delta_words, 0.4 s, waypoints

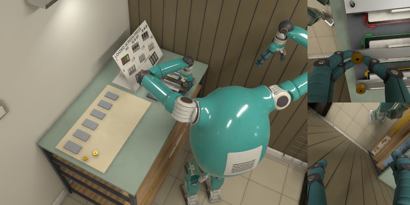R 666 1109 1167, 0 100 0, -97 0 -23, 126, tips 0 -75 146, 12 74 147, -12 74 147. L 209 1401 1230, 0 100 1, -81 0 58, 18, tips 0 17 146, 12 -20 148, -12 -16 147. Base. Camera 2262, 0 79 62, 100 0 0

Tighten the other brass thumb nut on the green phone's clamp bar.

R right 0 tipaway 0 L right 1 down 1 away 1 cw 48 close 17t500480491i500519493m500516493 B500500500
